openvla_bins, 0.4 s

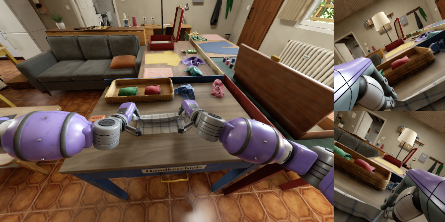R 71 14 543, -18 34 92, -8 -94 33, 0, tips 13 43 124, 23 50 126, 4 49 126, -12 47 122. L -142 25 530, 11 32 94, 8 94 -33, 0, tips 13 -41 125, 22 -49 125, 4 -48 126, -12 -47 122. Base. Head -5 45. Camera 1264, 0 -71 -71

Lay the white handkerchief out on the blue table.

129 150 127 143 127 129 0 128 128 128 128 128 128 128 128 128 128 128 128 129 150 127 142 127 128 1 128 128 128 128 128 128 128 128 128 128 128 128 128 128 128 128 128
